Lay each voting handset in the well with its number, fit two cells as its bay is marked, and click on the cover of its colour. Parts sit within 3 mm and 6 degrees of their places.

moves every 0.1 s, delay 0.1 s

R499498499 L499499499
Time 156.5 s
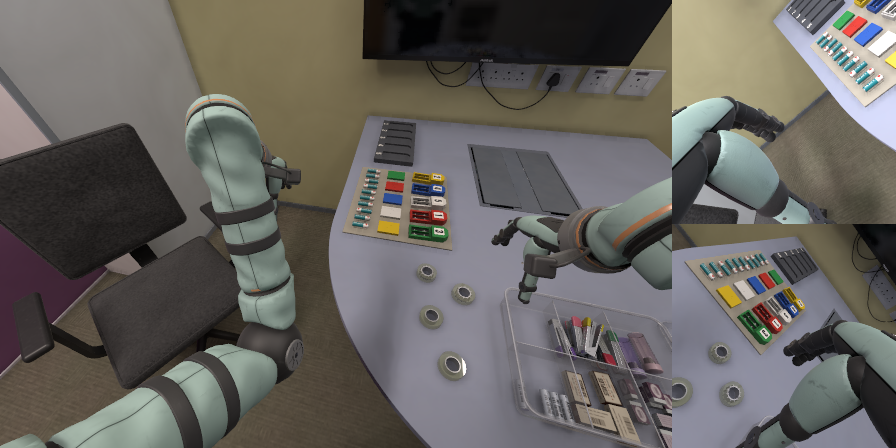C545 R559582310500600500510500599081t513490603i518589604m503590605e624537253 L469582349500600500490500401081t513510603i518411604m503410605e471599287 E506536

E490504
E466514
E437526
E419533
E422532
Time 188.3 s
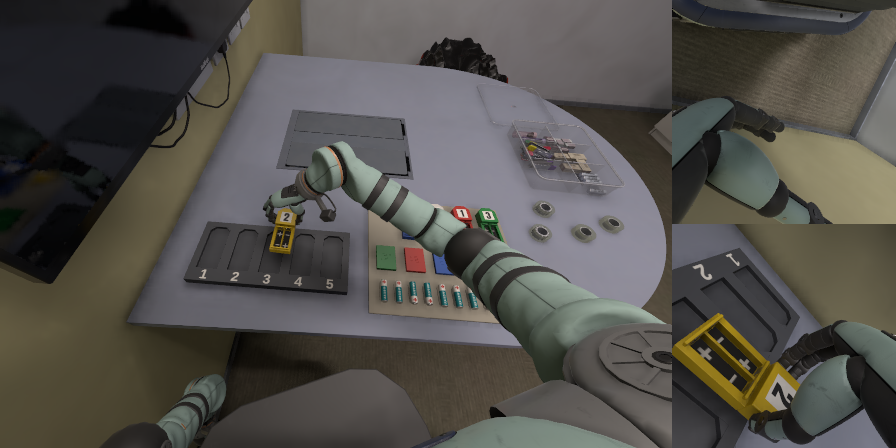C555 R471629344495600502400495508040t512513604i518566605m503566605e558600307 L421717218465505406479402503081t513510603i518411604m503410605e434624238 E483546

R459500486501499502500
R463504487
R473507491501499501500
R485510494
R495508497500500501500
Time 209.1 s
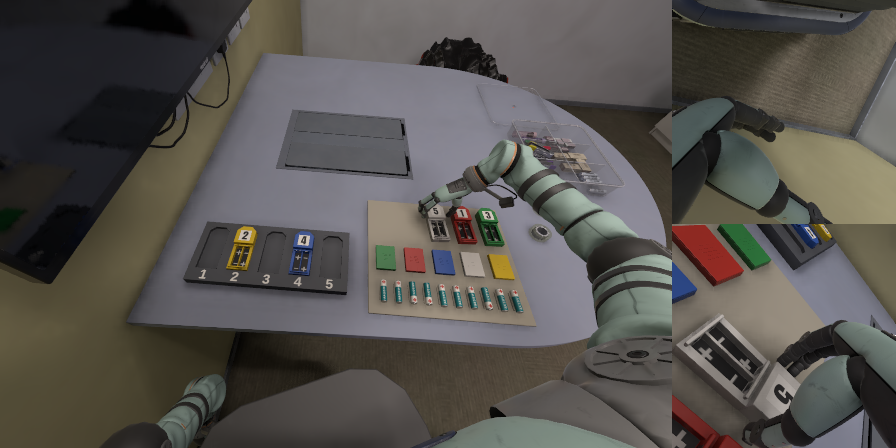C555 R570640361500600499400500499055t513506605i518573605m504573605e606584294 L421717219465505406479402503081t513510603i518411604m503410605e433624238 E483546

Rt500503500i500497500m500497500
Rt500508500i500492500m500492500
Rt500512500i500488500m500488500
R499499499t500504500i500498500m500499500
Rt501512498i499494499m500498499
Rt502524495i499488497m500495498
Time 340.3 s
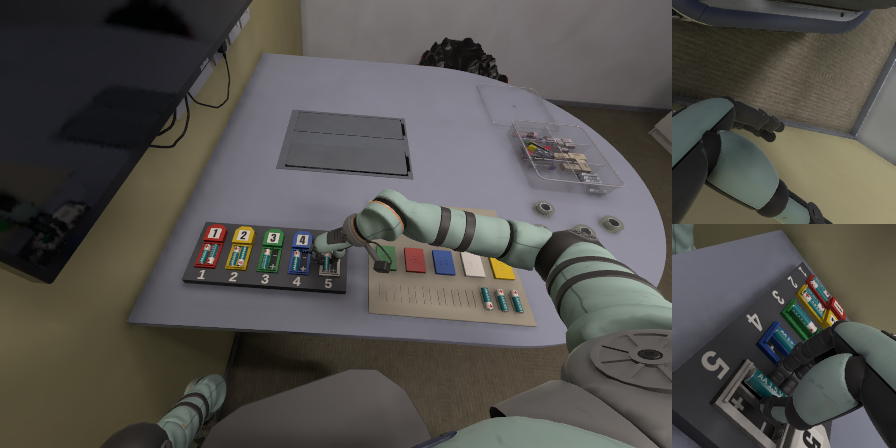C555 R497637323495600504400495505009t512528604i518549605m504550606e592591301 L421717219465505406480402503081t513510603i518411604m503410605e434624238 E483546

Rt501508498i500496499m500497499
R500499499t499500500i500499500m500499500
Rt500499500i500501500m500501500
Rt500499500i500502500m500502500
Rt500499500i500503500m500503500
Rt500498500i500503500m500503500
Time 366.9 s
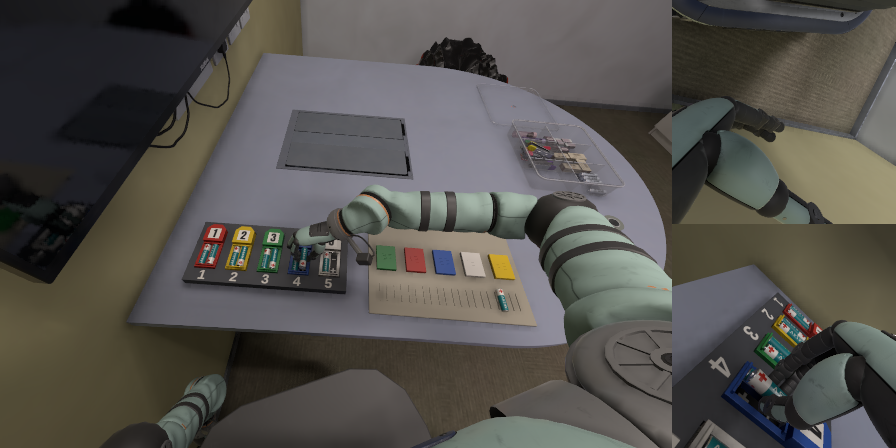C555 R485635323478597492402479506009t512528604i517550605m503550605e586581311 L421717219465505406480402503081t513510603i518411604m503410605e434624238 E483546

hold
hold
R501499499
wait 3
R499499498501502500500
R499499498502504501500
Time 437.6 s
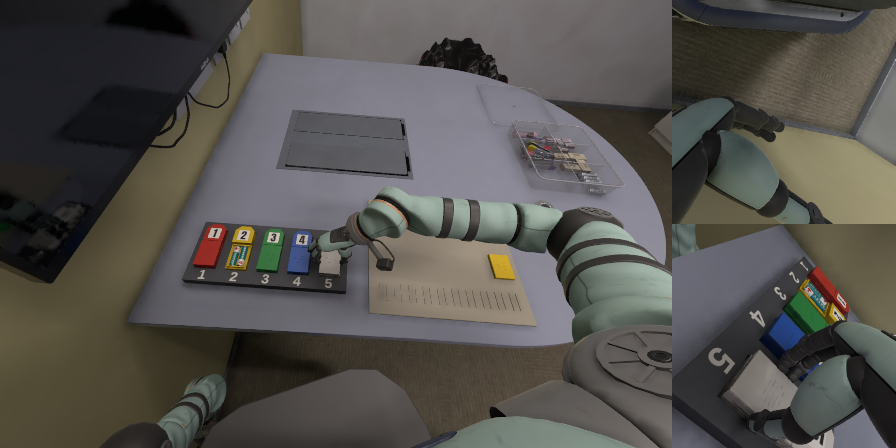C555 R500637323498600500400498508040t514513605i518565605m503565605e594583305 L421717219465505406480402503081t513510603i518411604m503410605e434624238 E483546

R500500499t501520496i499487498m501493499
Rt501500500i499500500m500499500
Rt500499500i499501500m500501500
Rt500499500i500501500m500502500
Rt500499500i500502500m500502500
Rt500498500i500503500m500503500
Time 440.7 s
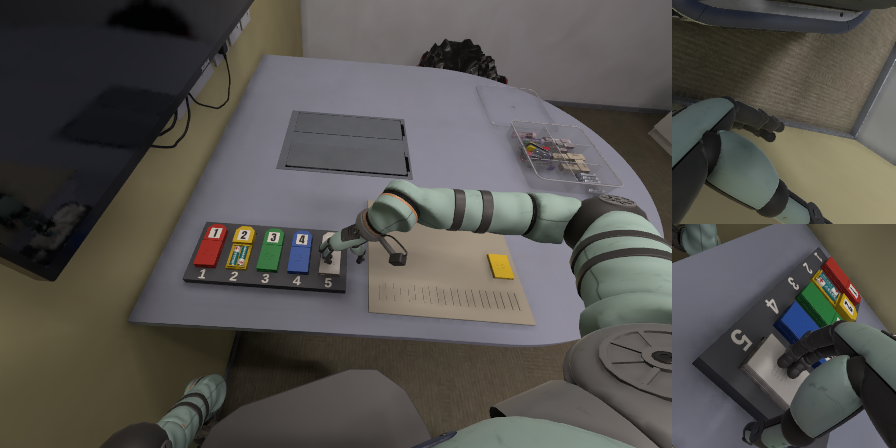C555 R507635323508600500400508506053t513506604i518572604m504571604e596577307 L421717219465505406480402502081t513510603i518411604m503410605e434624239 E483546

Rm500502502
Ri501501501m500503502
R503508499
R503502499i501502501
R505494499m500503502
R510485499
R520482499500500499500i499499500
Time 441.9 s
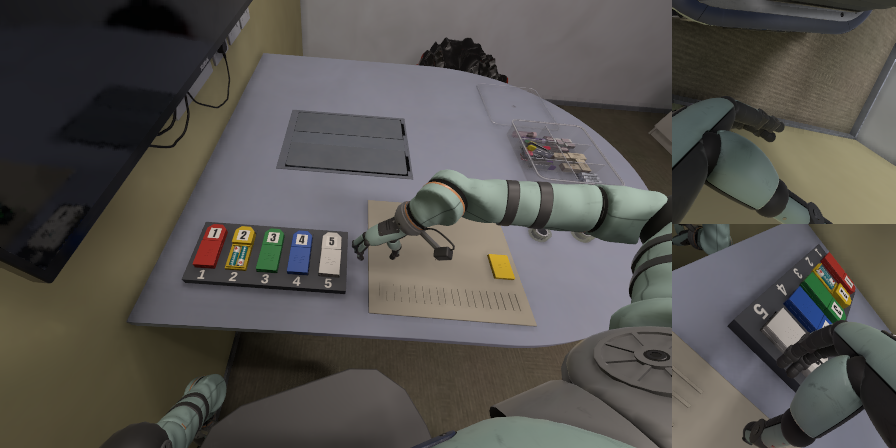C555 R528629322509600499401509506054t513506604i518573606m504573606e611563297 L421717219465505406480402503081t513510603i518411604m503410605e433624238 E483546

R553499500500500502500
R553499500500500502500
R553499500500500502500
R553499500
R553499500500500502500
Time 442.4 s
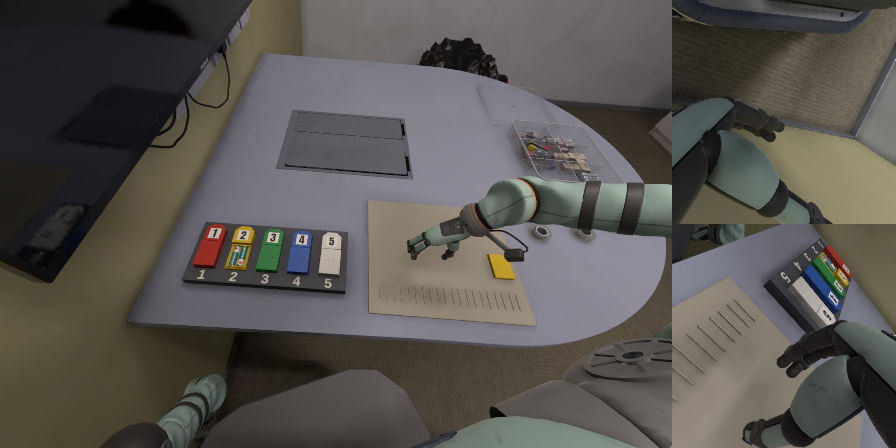C555 R557629323504600500400504506054t513506604i518573606m504573606e621545281 L421717219465505406480402503081t513510603i518411604m503410605e433624238 E483546

R552499500500500502500
R552499500500500502500
R552498500500500502500
R550499500501500502500
R546501500
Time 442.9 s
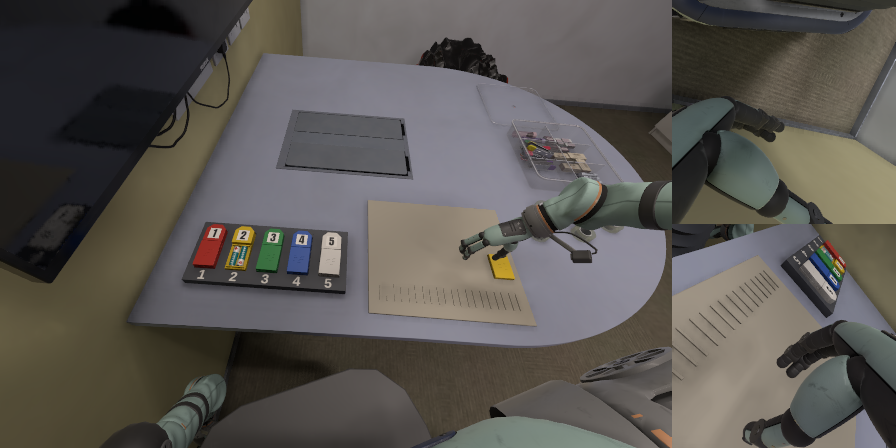C555 R586629324499600499400499507054t513506604i518573606m504573606e621534276 L421717219465505406480402503081t513510603i518411604m503410605e433624238 E483546

R536506499500500501500
R522515499
R511519499
R503515499
R499508498
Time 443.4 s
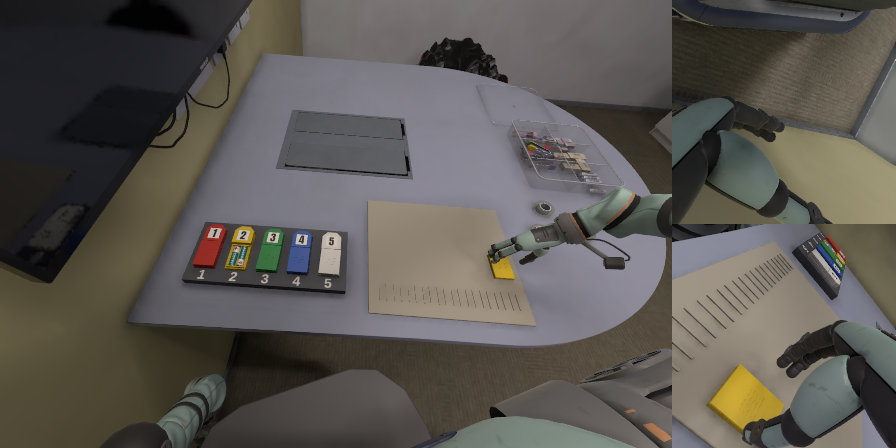C555 R603635324497600500400497507054t513506604i518573606m504573606e623540275 L420717219465505406480402503081t513510603i518411604m503410605e433624238 E483546

hold
R499499499
hold
hold
R500503499
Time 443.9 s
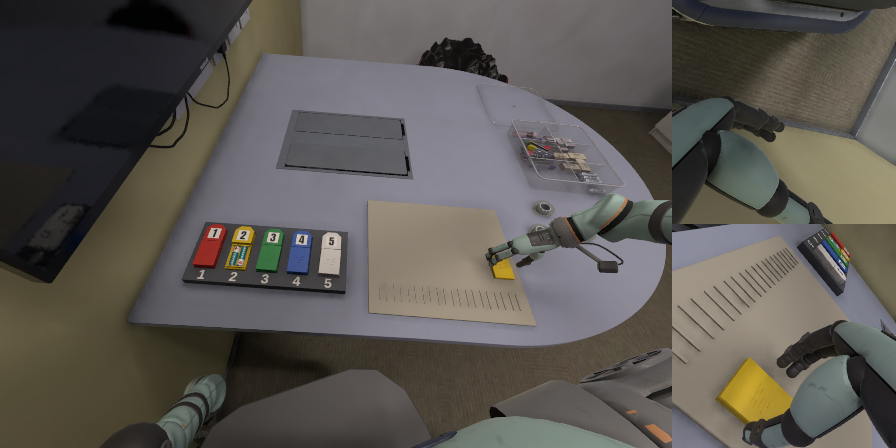C555 R603638324497600500400497507054t513506604i518573606m504573606e624543275 L420717219465505406480402503081t513510603i518411604m503410605e433624238 E483546

R500508499501499500500
R500509500
R499506499
R499502499
hold
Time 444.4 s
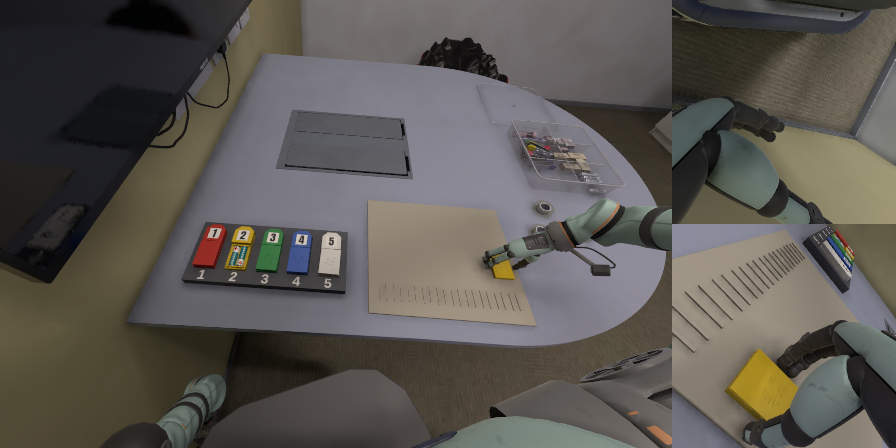C555 R603642324497600500400497506054t513506604i518573606m504573606e624547275 L420717219465505406480402503081t513510603i518411604m503410605e433624238 E483546

hold
Rt500506500i500496499m500494499
R500500499t500512500i500491499m500489499
Rt500512500i500489500m500489500
Rt500512500i500495500m500498500
Rt502525495i500489498m500496498
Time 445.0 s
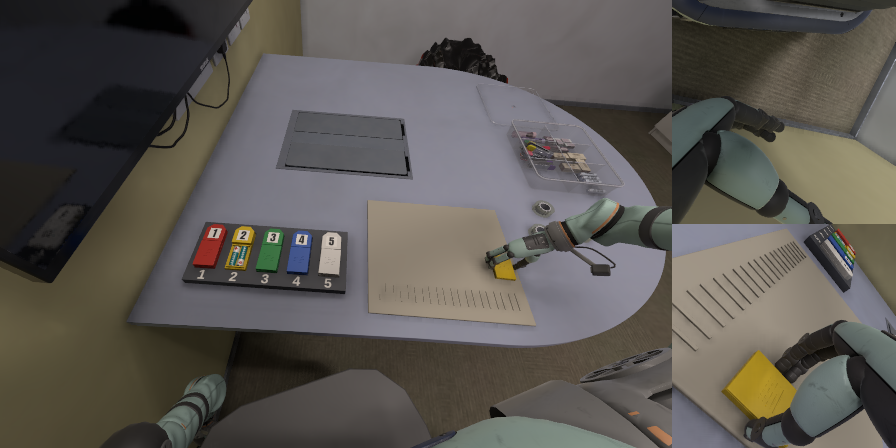C555 R604642325498600500400498506044t513508605i517565605m504564605e624547276 L421717219465505406480402503081t513510603i518411604m503410605e433624238 E483546

Rt503539488i500480494m500491496
Rt504541486i499478493m500489496
Rt504541485i499475492m500485496
Ri499474492
hold
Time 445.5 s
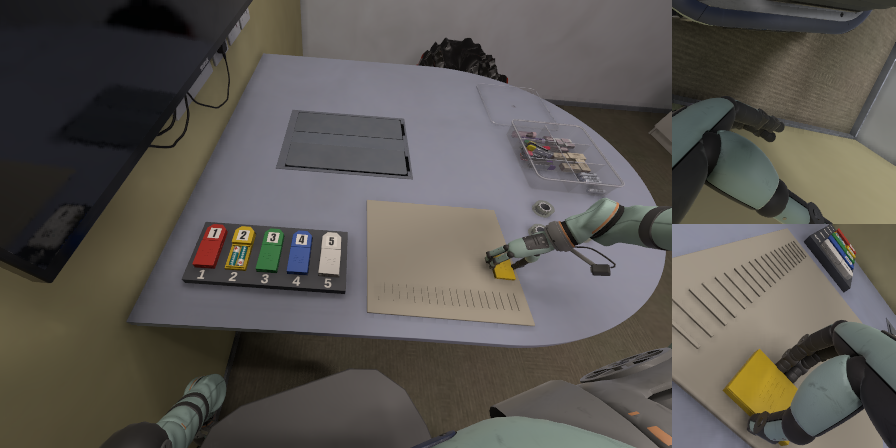C555 R603642325498600500400498506040t513512604i517564605m504565604e624547276 L421717219465505406480402503081t513510603i518411604m503410605e433624238 E483546

hold
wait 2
R499498499
R499495499t503539486i500475493
R499489499
R498480498t503538487i500476493m500486496
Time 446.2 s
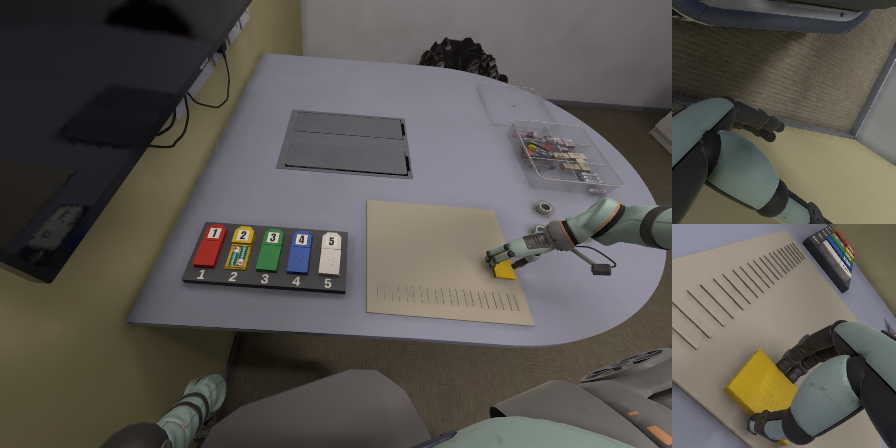C555 R603641325497600500400497506039t513512605i517565605m503564605e624546275 L420717219465505406480402503081t513510603i518411604m503410605e433624238 E483546

R496472498
R488473499t502537488
R475482499t502536488i500477494
R465491499500500501500m501487497
R459496499
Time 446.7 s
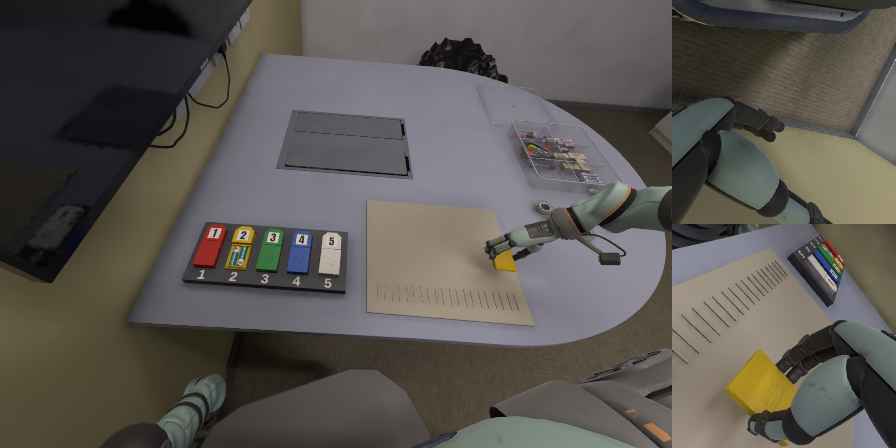C555 R595630325498600501400498506040t512512605i517565605m503564605e622535276 L421717219465505406480402503081t513510603i518411604m503410605e433624238 E483546

R456498499
R456498500500500501500
R456498500t503535489
R455498499
R455498499500500502500
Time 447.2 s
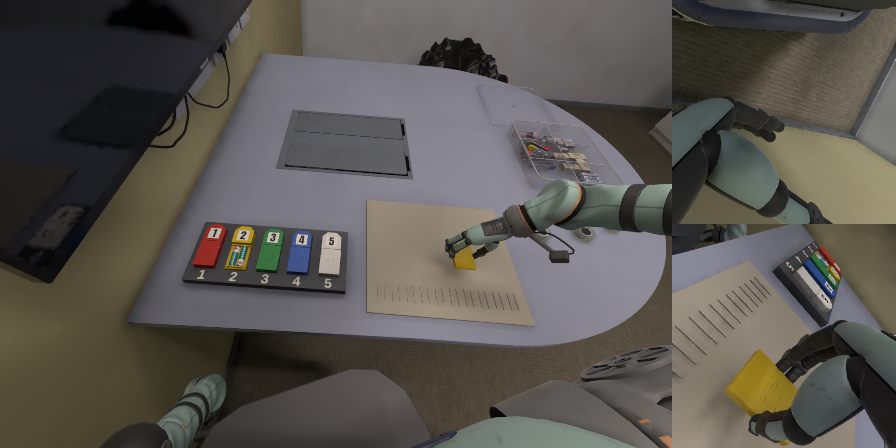C555 R572630325497600500400497506040t512513604i517565605m503565605e622539277 L421717219465505406480402503081t513510603i518411604m503410605e433624238 E483546

R456498499t503534489i500478494
R456498500
R456498500501500501500
R456498499
R456498498500500501500
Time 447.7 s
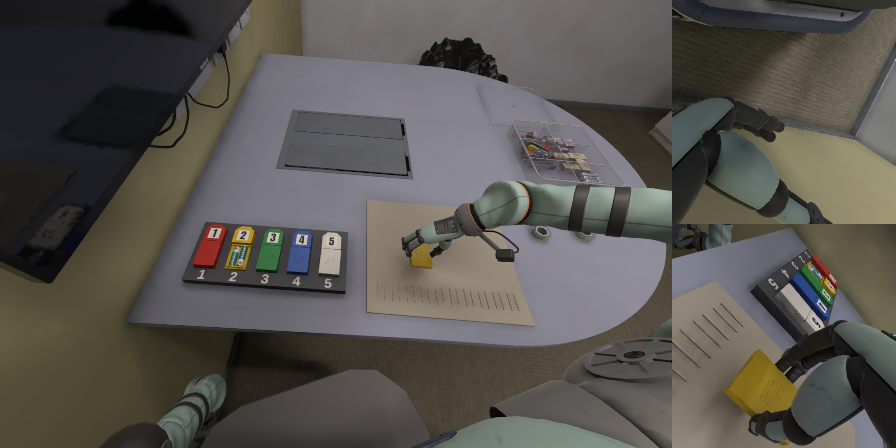C555 R547630325495600501400495506040t512513604i518565605m503565605e621550284 L421717219465505406480402503081t513510603i518411604m503410605e433624238 E483546

R455498499
R455498499500500501500
R456498499
R456499499e477520524
R456499499501500501500e475519524
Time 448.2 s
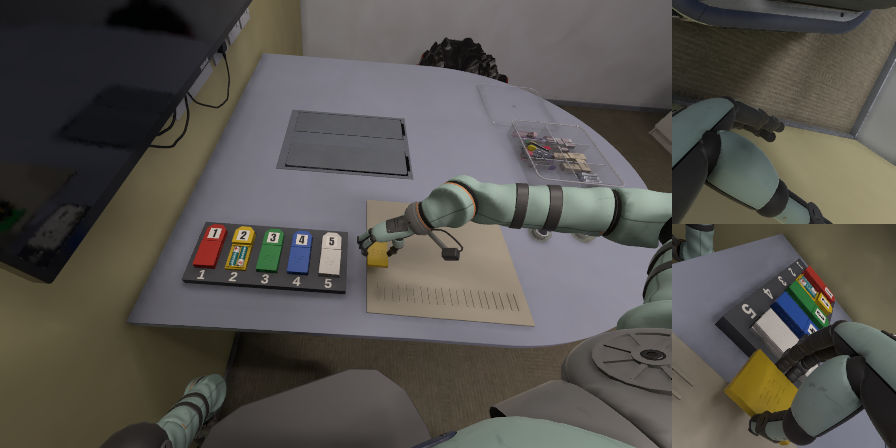C555 R523630325494600500400494505040t512513604i518565605m503565605e612562295 L421717219465505406480402503081t513510603i518411604m503410605e433624238 E483546

R456498499
R456498499500500501500
R456498499t504535489i499477494m500486496
R457498499500500501500
R457498499
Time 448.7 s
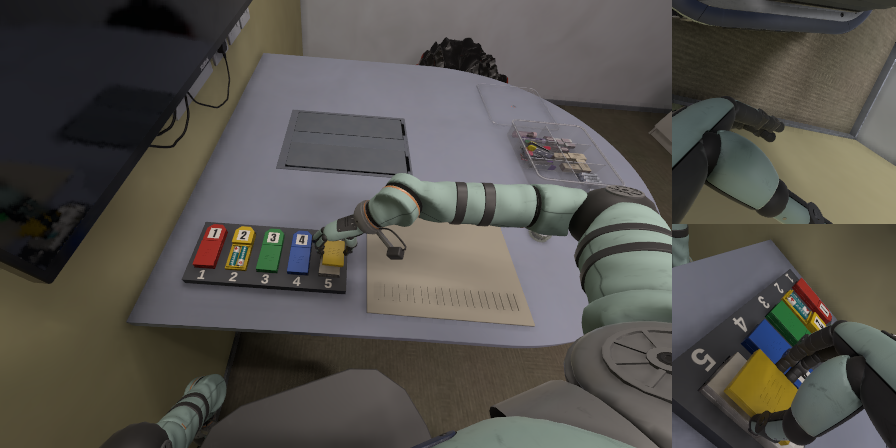C555 R499630325493600500400493505040t512513604i517565605m503565605e597573307 L421717219465505406480402503081t513510603i518411604m503410605e434624238 E483546

R456498499501500501500e463521512
R456498499e462526507
R456498499501500501500e460525504
R457498499e460516505
R457498499500500502500e459509506
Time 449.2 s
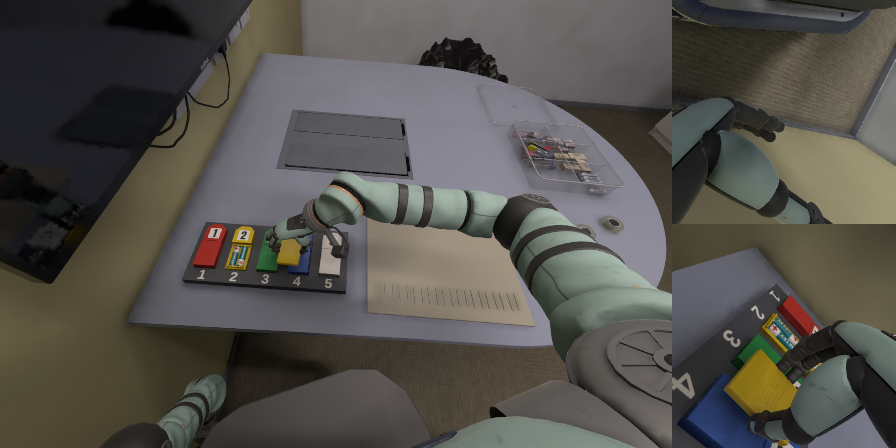C555 R475630325492600501400492505040t513513605i516565605m503565605e576585313 L421717219465505406480402503081t513510603i518411604m503410605e434624238 E483546

R457498499e459505505
R458500500
R460502500501500501500
R468505499
R480508499
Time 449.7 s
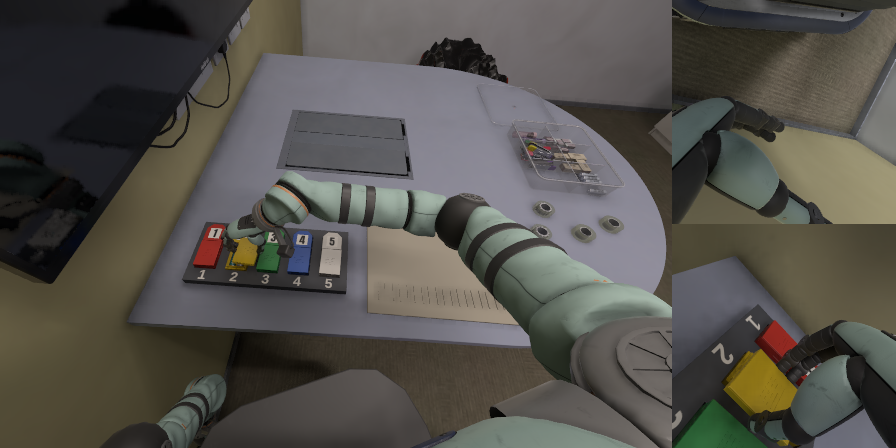C555 R452631325490600500401490505040t513513605i516565605m503565605e554588316 L421717219465505406480402503081t513510603i518411604m503410605e434624238 E483546

R491507500
hold
hold
hold
R500499499t502534489
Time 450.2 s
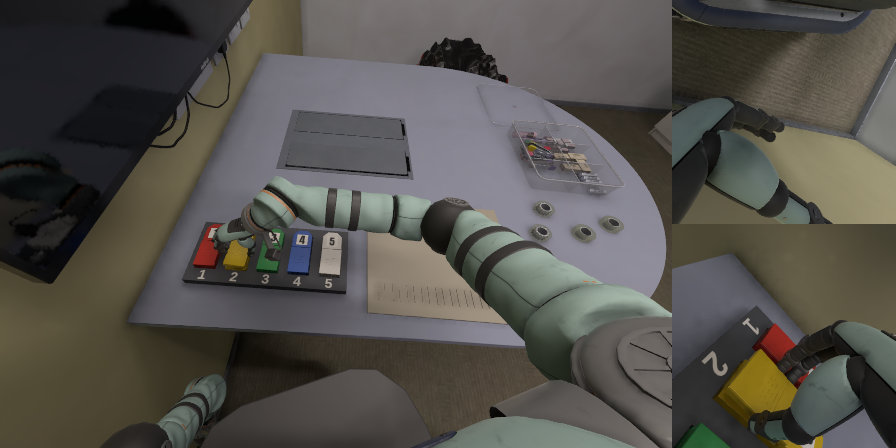C555 R448634325490599501401490505040t513513605i516565605m503565605e548590315 L421717219465505406480402503081t513510603i518411604m503410605e434624238 E483546

R500499499501499500500
R500498499502497500500
R500499499503496500500
R500501499
R500502499
R500502501
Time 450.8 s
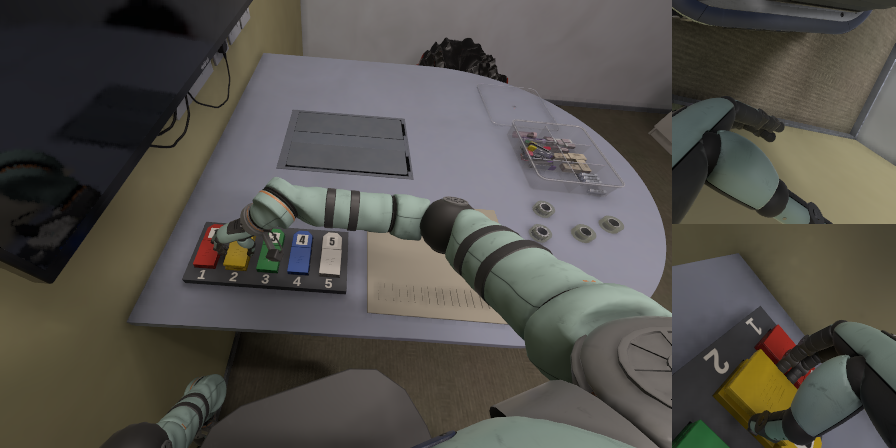C555 R448634326490599503401490500040t512512604i516565605m503565605e547590315 L421717219465505406480402503081t513510603i518411604m503410605e434624238 E483546

R500502501
R499501500
R498502499500500497500
R498502499500500493500
R499501499500500493500
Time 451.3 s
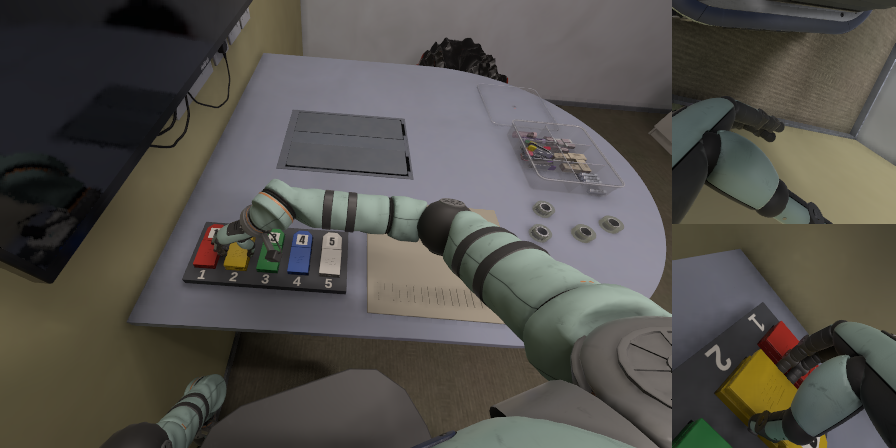C555 R447636326492600503400492500040t512512604i516565605m503565605e546590315 L421717219465505406480402503081t513510603i518411604m503410605e434624238 E483546

R500500499500500496500
hold
hold
Rt500518497i500488498m501493498
Rt501500500i500499500m500499500
Rt500499500i500501500m500501500
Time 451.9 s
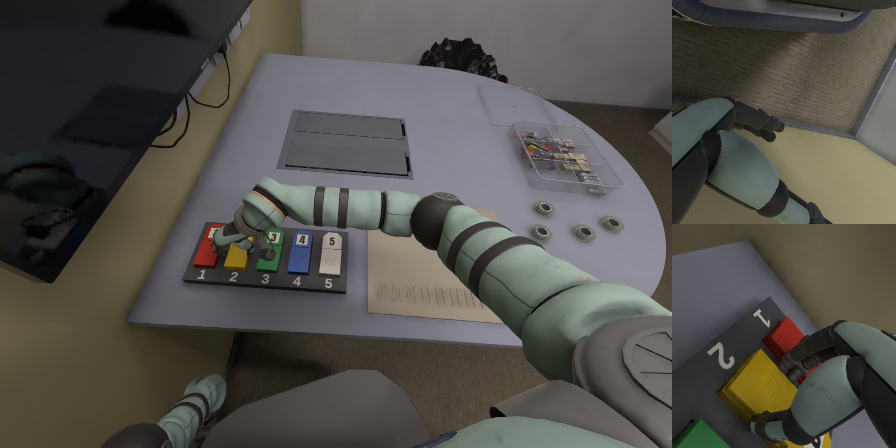C555 R447637326498600503400498500040t512512605i516565605m503565605e543588315 L421717219465505406480402503081t513510603i518411604m503410605e434624238 E483546

Rt500499500i500502500m500502500
Rt500499500i500502500m500503500
Rt500499500i500503500m500503500
Rt500493499i500508500m500508500
Rt500495500i501507500m500505500
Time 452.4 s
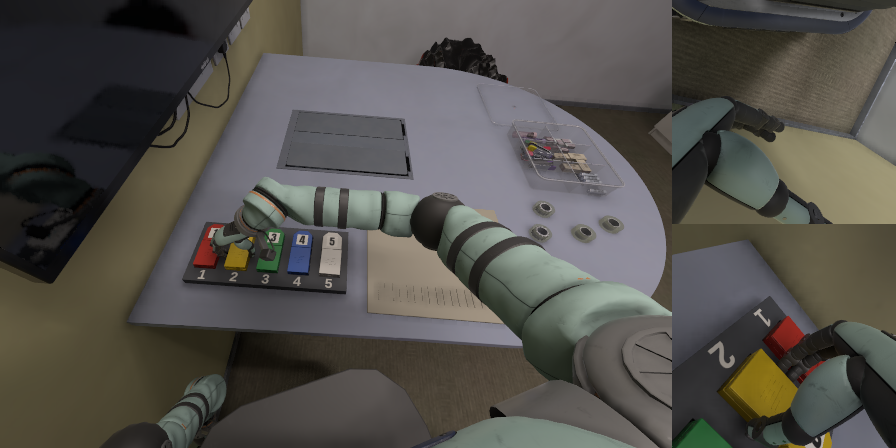C555 R447637326498600503400498500047t512509605i517569605m503569605e543588315 L421717219465505406480402503081t513510603i518411604m503410605e434624238 E483546

Rt500497500i501503500
Rt501501500
hold
Ri500499500
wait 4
R501495498500500499500
R501489498499501498500
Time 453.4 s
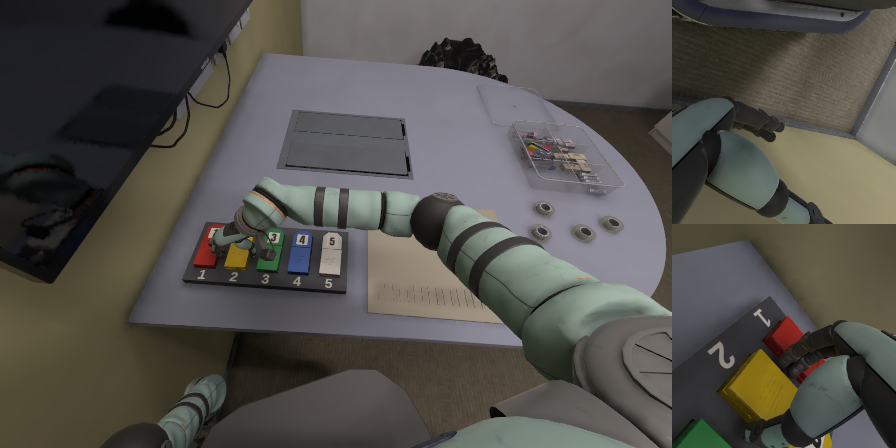C555 R447637326499600503400499500054t513506604i517573605m503573605e543588315 L421717219465505406480402503081t513510603i518411604m503410605e434624238 E483546

R504487498499502496500
R511490498498503494500
R516494498498503493500
R518498499498502494500
R514502498499501496500e506494503
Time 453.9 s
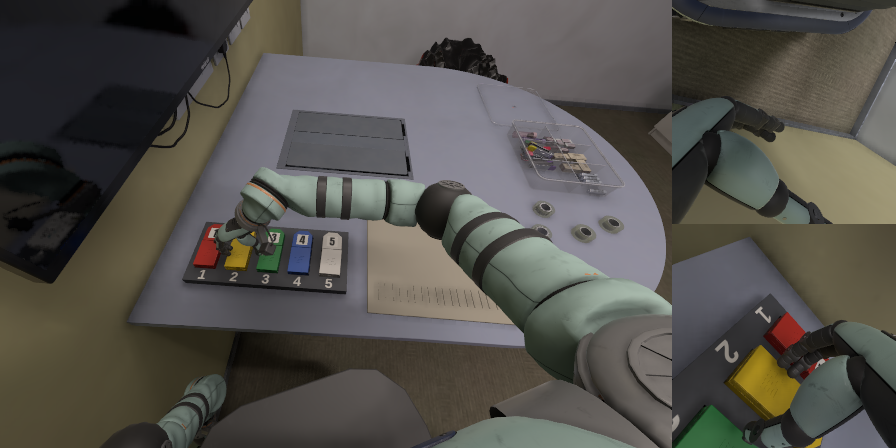C555 R452633325508600500400508505054t513506604i517573605m503573605e544584318 L421717219465505406480402503081t513510603i518411604m503410605e434624238 E483546

R508506499
R503508499
R502510499
R502512499
R502512500m501500501
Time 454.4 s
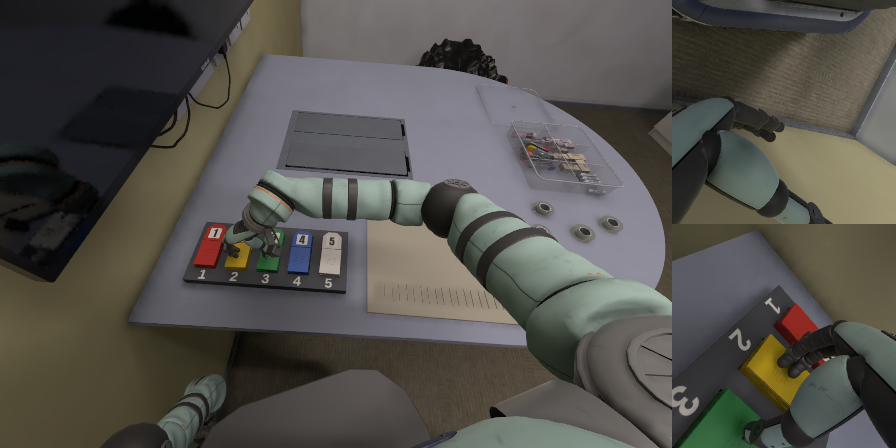C555 R455635326508600500400508505054t513506604i517572605m503572605e546583319 L421717219465505406480402502081t513510603i518411604m503410605e434624239 E483546

hold
Ri501501501
hold
Rm501501501
Rm500502502
R502507499i500502501
R502498499
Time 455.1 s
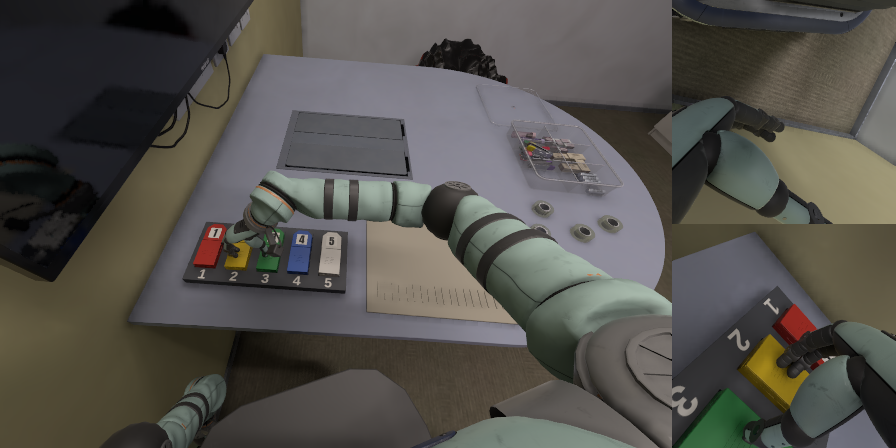C555 R454635326507600500400507505053t513506604i518572605m504572605e547584319 L421717219465505406480402502081t513510603i518411604m503410605e433624239 E483546

R503485498
R504469497500500497500
R510459495i500499499m500499499
R518457491
R525460488
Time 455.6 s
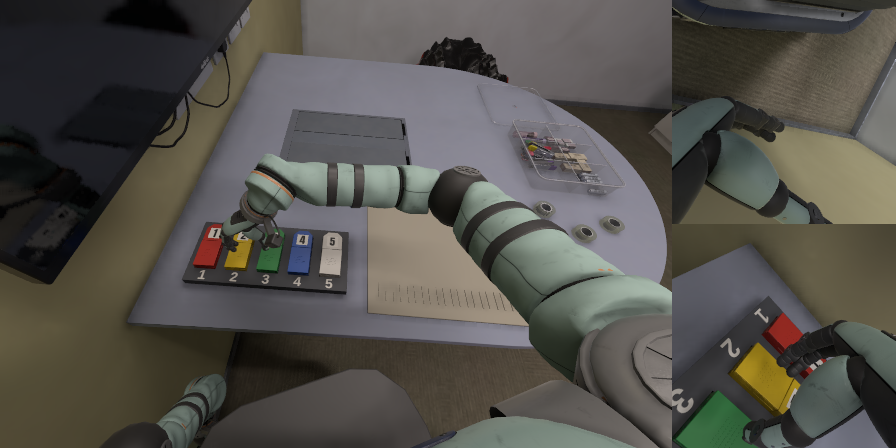C555 R458624324510599499401510505055t513506604i518573606m504573606e549577321 L421717218465505406480402503081t513510603i518411604m503410605e434624238 E483546

R530465487
R531471487
R530477487
R525484490e521500497
R517490493
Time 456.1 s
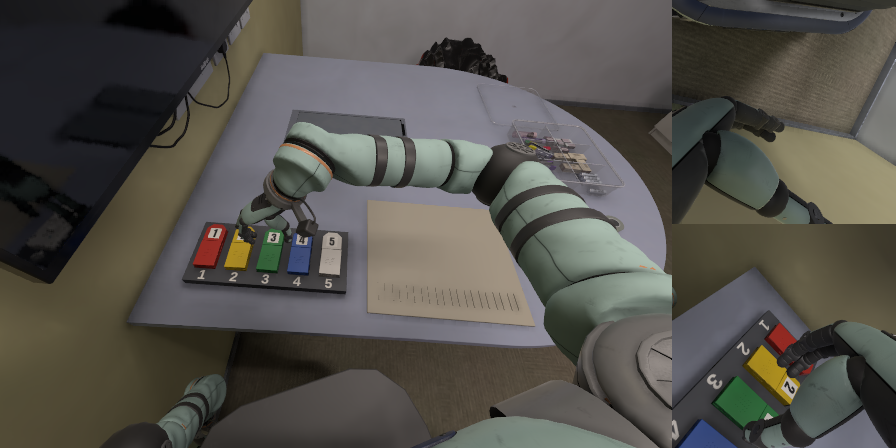C555 R472607318510599500401510505054t513506604i518573605m504573605e563568323 L421717219465505406480402503081t513510603i518411604m503410605e434624238 E483546

R509495495
hold
hold
hold
hold
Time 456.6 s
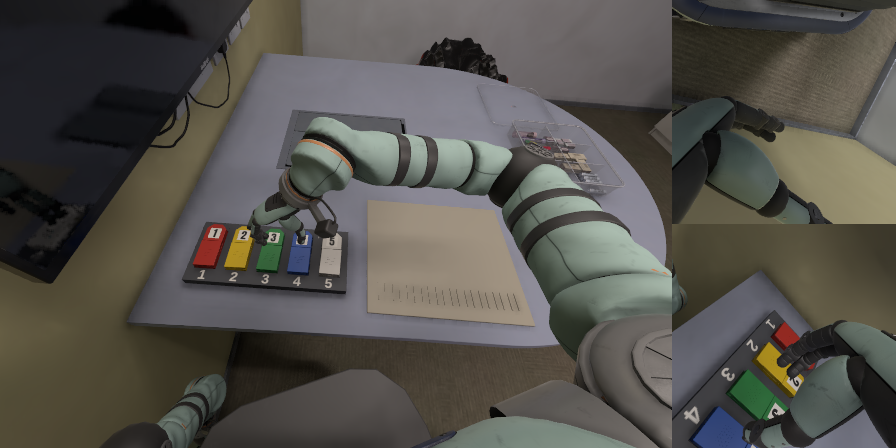C555 R477604316511599499401511505054t513506604i518573605m504573605e568569322 L421717219465505406480402503081t513510603i518411604m503410605e434624238 E483546

R501498499
hold
hold
hold
hold
R500499499
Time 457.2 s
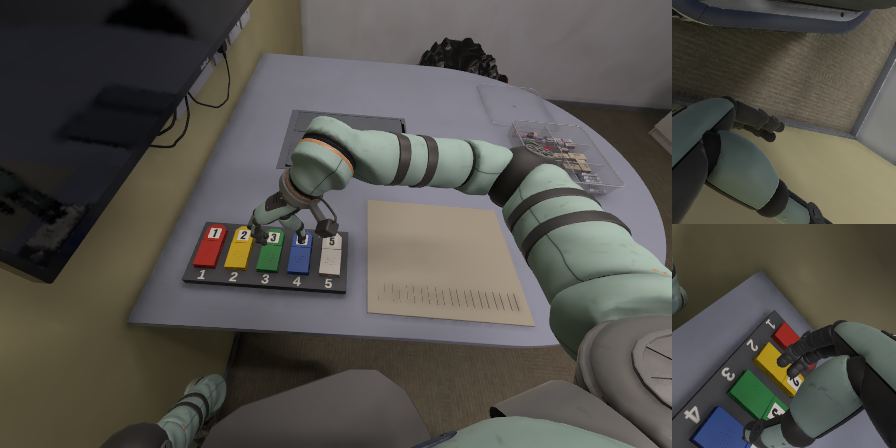C555 R477604316511599499401511505054t513506604i518573605m504573605e568569322 L421717219465505406480402503081t513510603i518411604m503410605e434624238 E483546

hold
hold
hold
hold
hold
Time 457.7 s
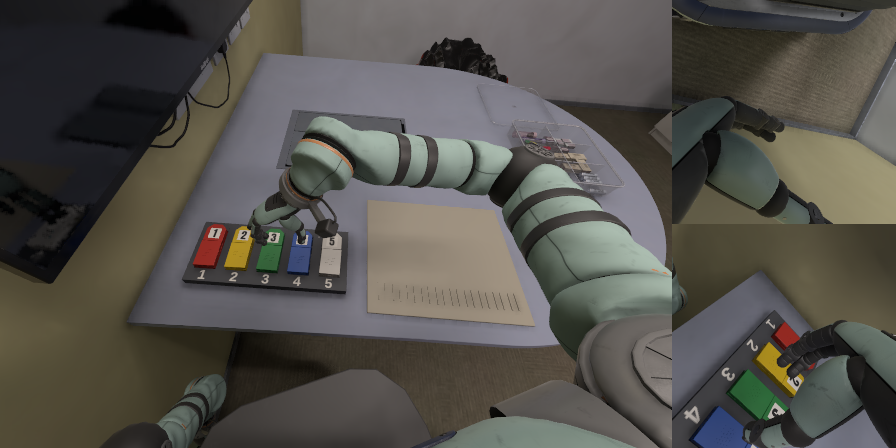C555 R477604316511599499401511505054t513506604i518573605m504573605e568569322 L421717219465505406480402503081t513510603i518411604m503410605e434624238 E483546

done
